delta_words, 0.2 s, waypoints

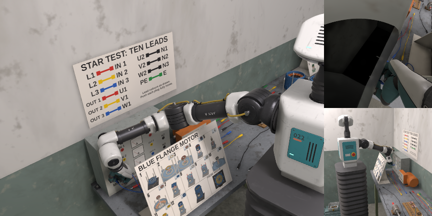R -287 914 922, -48 88 -1, 70 39 59, 0, tips 17 37 106, 19 56 108, 6 45 63, -10 43 55, -22 42 51. Base. Camera 1004, -5 52 85, 100 9 0

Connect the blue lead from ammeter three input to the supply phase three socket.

R left 9 up 2 away 11 tipaway 0t503520487i504481486m500499501r500499500l500500500 B500500500
